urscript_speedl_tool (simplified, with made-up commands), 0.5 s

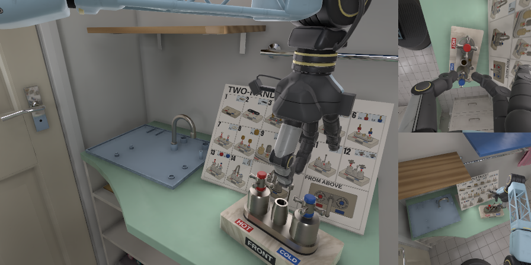R 168 240 379, -1 100 2, 69 0 73, 29, tips 0 -27 176, 30 119 162, 0 26 178, -30 125 157. Camera 1250, 0 40 92, 100 1 0

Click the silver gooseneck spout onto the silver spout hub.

speedl(in_tool([0.222, 0.027, -0.005, -0.20, -0.09, -0.43]), a=5)
rq_move(207)
set_thumb([0.000, 0.000, 0.000])
set_index([0.000, -0.005, 0.005])
set_middle([0.000, 0.000, 0.000])
set_ring([0.000, 0.000, 0.000])
